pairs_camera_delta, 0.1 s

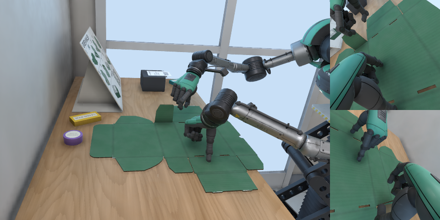R 64 -2 982, -28 92 27, -35 16 -92, 30, tips 16 16 107, 16 78 107, 6 44 75, -10 40 66, -21 39 60. L 111 117 845, -9 91 41, 29 42 -86, 72, tips 15 13 123, 15 -105 124, 6 -44 74, -10 -40 66, -21 -39 60. Base. Camera 454, 8 -91 -41

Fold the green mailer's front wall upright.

R: position x=+46 y=+9 z=+12 rotation rx=+0.3 ry=+5.0 rz=+1.3 thumb thumb_x=+0 thumb_y=+0 thumb_z=+0 index index_x=+0 index_y=+0 index_z=+0 middle middle_x=+0 middle_y=+0 middle_z=+0 ring ring_x=+0 ring_y=+0 ring_z=+0 little little_x=+0 little_y=+0 little_z=+0 | L: position x=-1 y=+20 z=+7 rotation rx=+0.1 ry=+0.6 rz=-0.5 grip=-15 thumb thumb_x=-2 thumb_y=-17 thumb_z=+4 index index_x=+1 index_y=+13 index_z=+3 middle middle_x=+0 middle_y=+0 middle_z=+0 ring ring_x=+0 ring_y=+0 ring_z=+0 little little_x=+0 little_y=+0 little_z=+0 | base forward=+0 left=+0 turn_left=+0.0
